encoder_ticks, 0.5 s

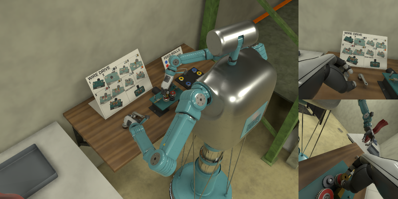R joints 58 17 -78 79 85 -60 -52, 401 18 118, 1 -2 -100, -23 97 -2, 8, tips 14 31 123, 16 65 125, 7 43 70. L joints -40 59 7 118 58 -13 52, 349 315 157, 26 -70 -67, -94 -34 0, 22, tips 15 -29 125, 24 -66 126, 6 -65 126. Torso joints 468. Base. Camera -483 970 1461, 50 -46 -73, -67 -74 0
2703,2245,1161,2949,3020,1367,1456,8,14,31,123,16,65,125,7,43,70,1596,2720,2126,3396,2711,1898,2636,22,15,-29,125,24,-66,126,6,-65,126,468,0,0,2048

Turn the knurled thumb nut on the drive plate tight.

2538,2285,1231,3217,2362,1322,2390,0,16,42,120,17,50,121,7,43,65,1595,2720,2129,3397,2710,1896,2637,22,15,-29,124,24,-66,126,6,-65,126,467,0,0,2048
